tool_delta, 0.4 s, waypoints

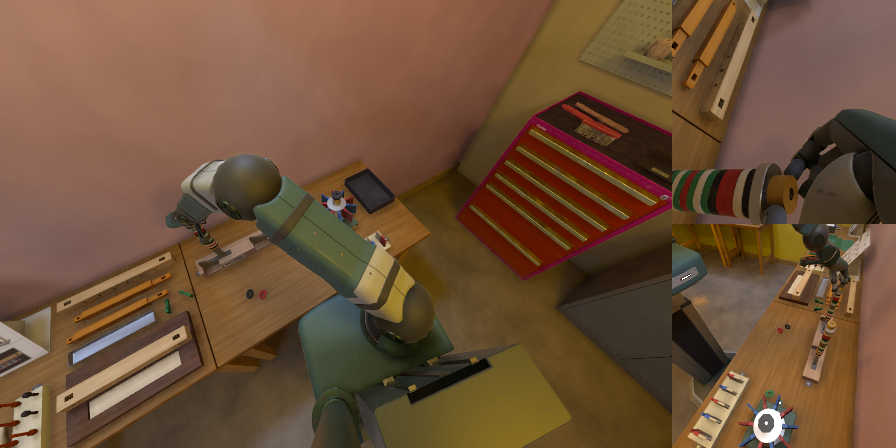R -494 684 439, -5 87 49, -100 -1 -9, 14, tips 17 26 106, 17 67 108, 7 43 74. Base. Camera 978, 0 84 54, 100 0 0

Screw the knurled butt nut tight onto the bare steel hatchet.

R497503497484461479498t499501499i500496499m500500498 B500500500
